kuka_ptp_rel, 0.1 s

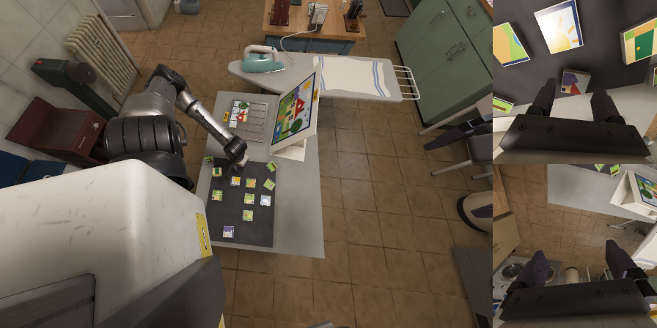R joints 118 8 -94 80 -63 95 -108, 499 43 588, 0 0 -100, 0 100 0, 94. L joints -13 67 -41 124 35 -65 98, 210 353 50, 0 0 -100, -70 72 0, 60. Torso joints 550. Base. Head 75 69. Camera 175 54 813, 9 35 -93, 97 -26 0

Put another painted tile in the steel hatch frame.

L: PTP_REL {A1 0.02, A2 -0.29, A3 -0.11, A4 -0.53, A5 -0.13, A6 0.24, A7 -0.25}
